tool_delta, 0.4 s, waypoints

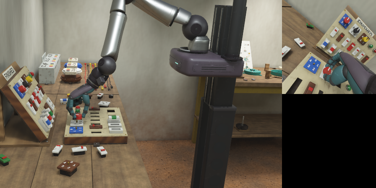R -232 467 1220, 0 100 1, -98 1 -17, 19, tips 16 28 125, 24 63 126, 6 62 125, -10 42 56, -22 42 50. Base. Camera 559, 2 28 96, 100 -6 0

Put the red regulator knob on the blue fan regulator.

R554508509499500471485t501515496i499491497m500496499r499501500l500500500 B500500500
